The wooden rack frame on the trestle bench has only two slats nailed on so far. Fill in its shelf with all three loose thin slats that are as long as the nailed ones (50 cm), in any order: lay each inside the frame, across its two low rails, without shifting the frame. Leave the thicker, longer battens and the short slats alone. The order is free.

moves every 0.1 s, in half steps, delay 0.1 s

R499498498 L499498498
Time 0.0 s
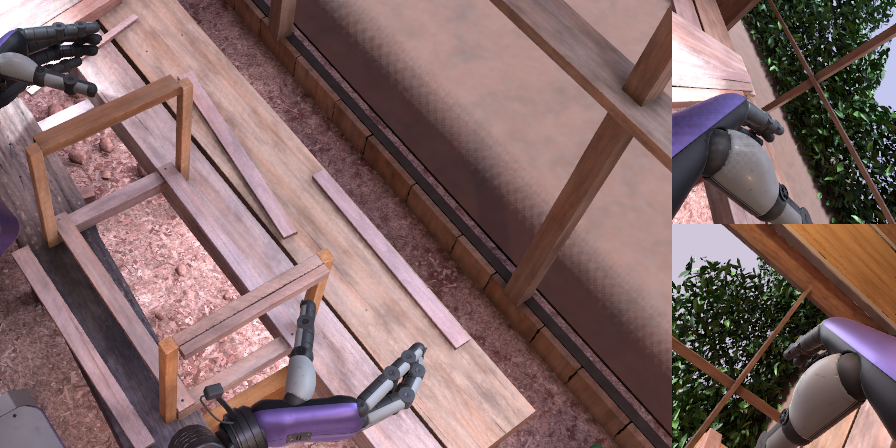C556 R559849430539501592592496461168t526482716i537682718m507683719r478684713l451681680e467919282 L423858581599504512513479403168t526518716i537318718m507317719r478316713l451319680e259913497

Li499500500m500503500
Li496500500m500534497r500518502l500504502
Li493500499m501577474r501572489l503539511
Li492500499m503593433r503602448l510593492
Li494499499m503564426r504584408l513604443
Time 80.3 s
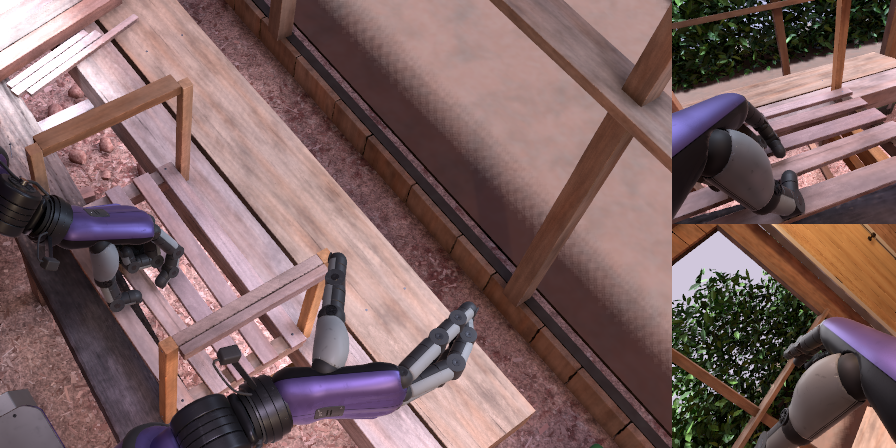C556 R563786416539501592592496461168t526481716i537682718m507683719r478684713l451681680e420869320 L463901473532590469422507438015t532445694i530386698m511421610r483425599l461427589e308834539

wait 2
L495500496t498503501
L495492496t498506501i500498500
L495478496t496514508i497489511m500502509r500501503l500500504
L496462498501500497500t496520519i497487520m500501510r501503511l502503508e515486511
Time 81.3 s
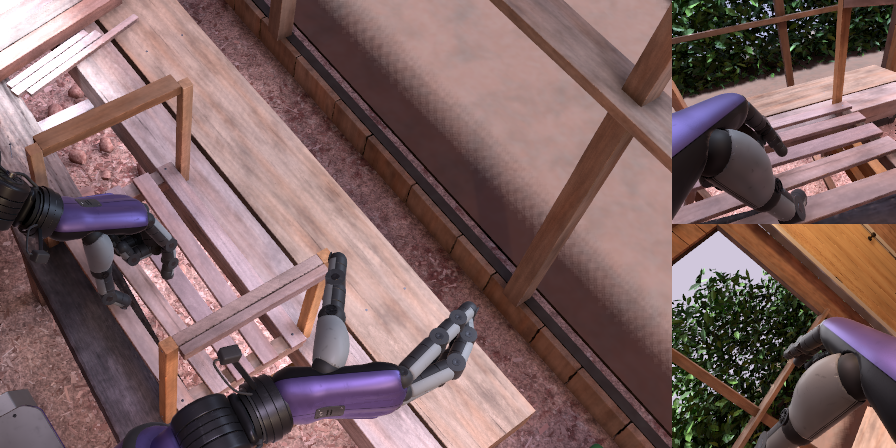C556 R563786416539500592592496461168t526481716i537682718m507683719r478684713l451681680e419869320 L462888472537589473424512436045t526469718i527372717m511423623r483428607l461430600e307833540

L465430466519486478500t502500499m500500503r499500504
L462442463518486476500t501499499r500500504
L462458463516486477500m500500501r500500504l501501502
L464468464513486479500t499499500e486536454
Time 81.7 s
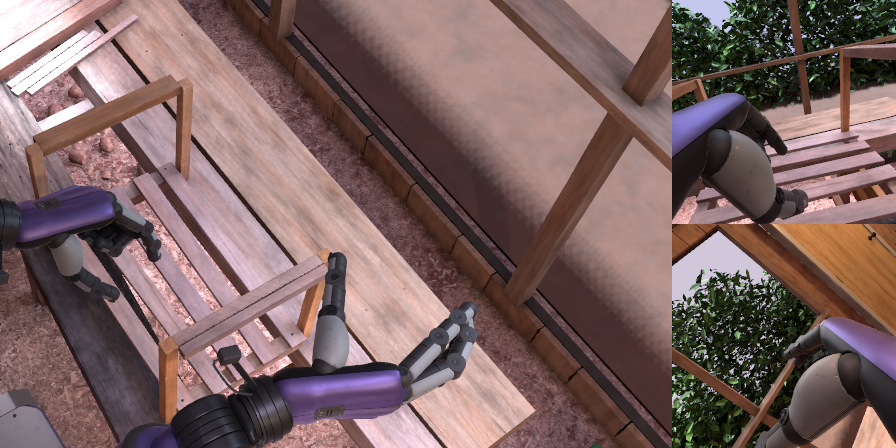C556 R563786416539500592592496461168t526481716i537682718m507683719r478684713l451681680e419869320 L456871467554583489435533431047t527469717i526368719m511424629r482429612l462430602e302841531

L467476467509490482500r500501502e490528463
L473482470509492484500e491522470
L477490477507494488500e494516477
L483492482503496491500r500500501e500508486
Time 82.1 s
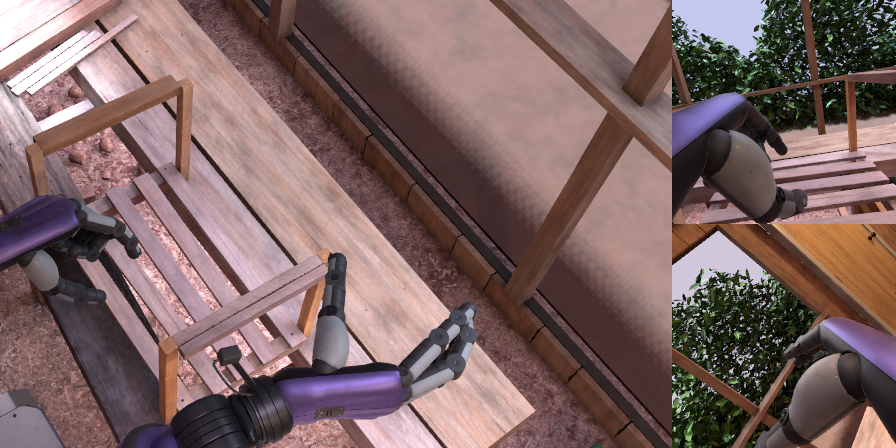C556 R563786416539501592592496461168t526481716i537682718m507683719r478684713l451681680e420869320 L449865462566575501447547429046t526468717i526368719m511424630r483430615l462431604e297848521

L490498490e503502498
L498500497500500500500e508498504
Le510494508
hold
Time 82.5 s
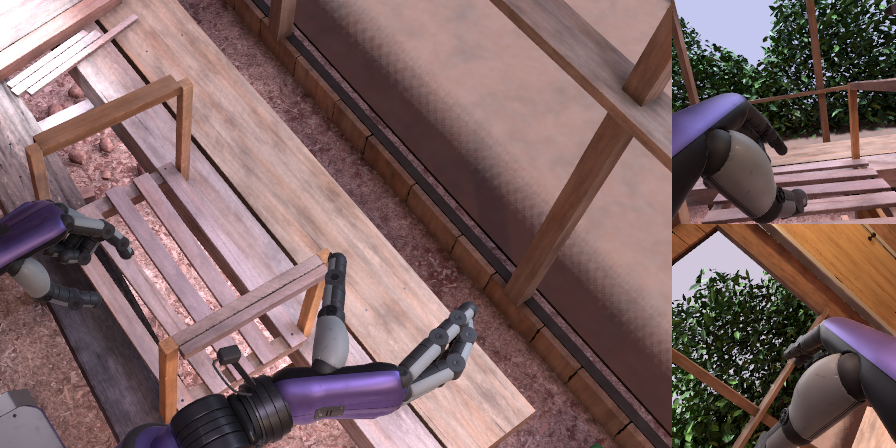C556 R563786416539501592592496461168t526481716i537682718m507683719r478684713l451681680e420869320 L448863460569572504451551429046t526468717i526368719m511424630r483430616l462431604e296850518

hold
hold
hold
L498498497
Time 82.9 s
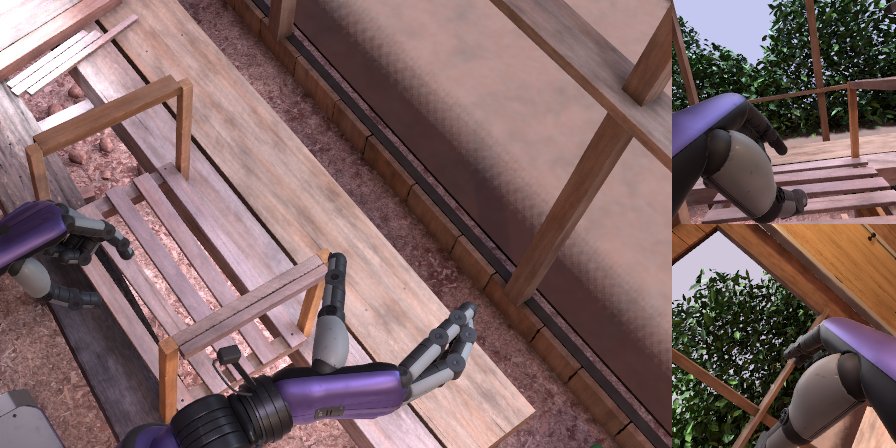C556 R563786416539501592592496461168t526481716i537682718m507683719r478684713l451681680e419869320 L448863460569572503451550429046t526468717i526368719m511424630r483430616l462431604e296850518

hold
hold
hold
hold
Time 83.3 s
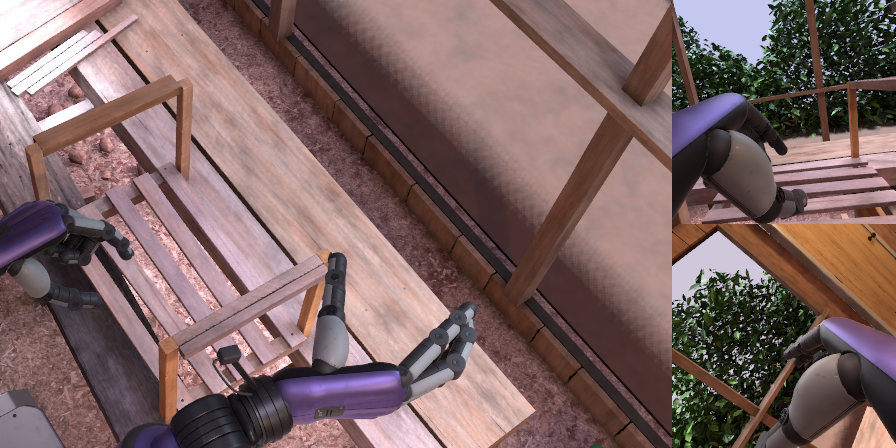C556 R563786416539500592592496461168t526481716i537682718m507683719r478684713l451681680e419869320 L448863460569572503451550429046t526468717i526368719m511424630r483430616l462431604e296850518

hold
hold
hold
hold
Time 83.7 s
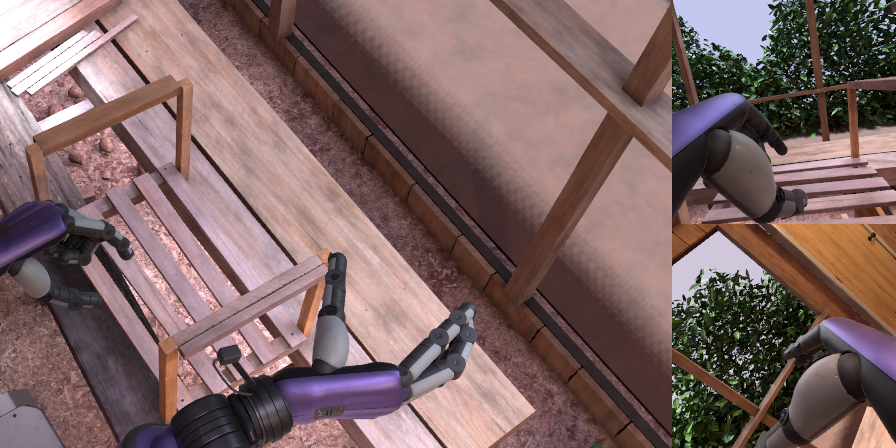C556 R563786416539501592592496461168t526481716i537682718m507683719r478684713l451681680e419869320 L448863460569572503451550429046t526468717i526368719m511424630r483430616l462431604e296850518

done
